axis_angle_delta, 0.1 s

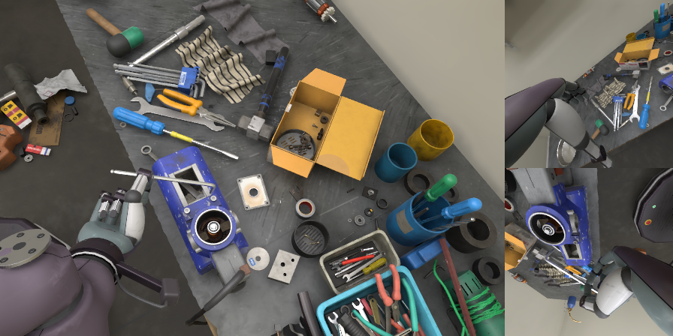R 625 -143 189, 65 76 -2, -17 11 -98, 0, tips 18 38 121, 17 52 122, 7 38 65, -10 36 58, -23 36 52. L 611 174 333, 0 0 -100, -100 0 0, 114, tips 15 24 137, 21 -109 141, 4 -109 140, -13 -110 136, -28 -111 118. Camera 622 -392 690, 26 33 -91, 87 -49 7

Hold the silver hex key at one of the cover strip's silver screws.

right position: -0.1 0.1 -0.8; rotation: -0.26 -0.87 -0.43 3.5; thumb: 0.1 1.3 -0.8; index: 0.2 -1.3 -0.7; middle: 0.0 0.0 0.0; ring: 0.0 0.0 0.0; little: -0.1 0.0 0.0
left position: 0.0 0.0 0.0; rotation: -0.37 -0.92 0.12 0.1
